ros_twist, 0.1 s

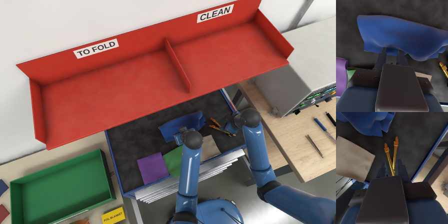R 534 -160 67, 30 12 -95, 65 -75 11, 30. L 567 53 32, 46 4 -89, 8 -100 -1, 30. Base. Camera 249 197 991, 43 -11 -90, -29 -96 -2

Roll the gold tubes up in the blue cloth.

right_twist: {linear: {x: -0.006, y: -0.005, z: -0.001}, angular: {x: 0.03, y: 0.13, z: 0.19}}
right_gripper: {position: 0.030}
left_twist: {linear: {x: 0.008, y: -0.013, z: -0.011}, angular: {x: 0.00, y: 0.00, z: 0.00}}
left_gripper: {position: 0.030}
cmd_vel: {linear: {x: 0.000, y: 0.000}, angular: {z: 0.00}}
